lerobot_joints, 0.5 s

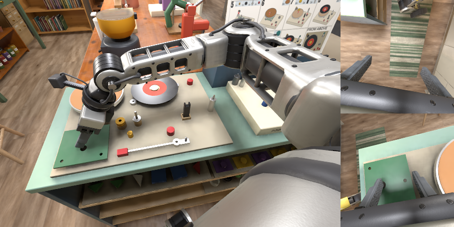R joints 82 30 -93 106 -103 51 8, 444 30 47, 20 54 -82, 94 -35 0, 66. L joints 138 85 -109 125 111 -112 103, 290 350 209, -1 0 -100, -87 50 0, 110. Torso joints 325. Base. Head -32 48. Camera 107 -42 396, 57 -35 -74, -53 -85 0
{"right_j1.pos": 82.4, "right_j2.pos": 30.5, "right_j3.pos": -92.7, "right_j4.pos": 106.0, "right_j5.pos": -102.7, "right_j6.pos": 50.5, "right_j7.pos": 8.2, "right_grip.pos": 60, "left_j1.pos": 138.0, "left_j2.pos": 85.4, "left_j3.pos": -108.7, "left_j4.pos": 124.9, "left_j5.pos": 111.0, "left_j6.pos": -111.5, "left_j7.pos": 102.9, "left_grip.pos": 100, "t1.pos": 325.0, "forward.pos": 0.0, "left.pos": 0.0, "turn_left.pos": 0.0, "pan.pos": -32.0, "tilt.pos": 47.9}

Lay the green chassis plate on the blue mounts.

{"right_j1.pos": 81.5, "right_j2.pos": 30.4, "right_j3.pos": -93.2, "right_j4.pos": 105.6, "right_j5.pos": -103.6, "right_j6.pos": 49.8, "right_j7.pos": 8.1, "right_grip.pos": 24, "left_j1.pos": 138.0, "left_j2.pos": 85.4, "left_j3.pos": -108.7, "left_j4.pos": 124.9, "left_j5.pos": 111.0, "left_j6.pos": -111.5, "left_j7.pos": 102.9, "left_grip.pos": 100, "t1.pos": 325.0, "forward.pos": 0.0, "left.pos": 0.0, "turn_left.pos": 0.0, "pan.pos": -31.8, "tilt.pos": 47.9}
